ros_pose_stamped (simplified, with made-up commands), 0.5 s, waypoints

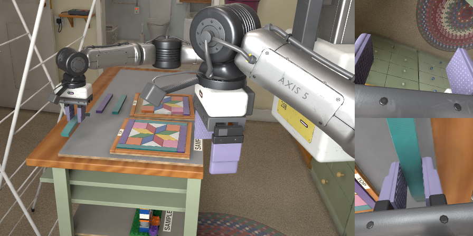R 690 -210 954, 1 0 -100, 96 -28 0, 23. L 420 369 1156, 0 0 -100, 0 -100 0, 94. Base. Camera 563 834 1419, -16 -90 -41, -99 16 5
right_pose: {position: {x: 0.6903, y: -0.2105, z: 0.9538}, orientation: {x: 0.801, y: 0.599, z: 0.002, w: 0.002}}
right_gripper: {position: 0.0227}
left_pose: {position: {x: 0.4195, y: 0.3687, z: 1.1561}, orientation: {x: 1.000, y: 0.000, z: 0.000, w: 0.000}}
left_gripper: {position: 0.0940}
base: {forward: 0.0000, left: 0.0000, turn_left: 0.000}

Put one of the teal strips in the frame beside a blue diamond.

right_pose: {position: {x: 0.5731, y: -0.2825, z: 0.9651}, orientation: {x: 0.940, y: 0.341, z: 0.000, w: 0.001}}
right_gripper: {position: 0.0206}
left_pose: {position: {x: 0.4194, y: 0.3686, z: 1.1558}, orientation: {x: 1.000, y: 0.000, z: 0.000, w: 0.000}}
base: {forward: -0.0001, left: -0.0003, turn_left: 0.000}
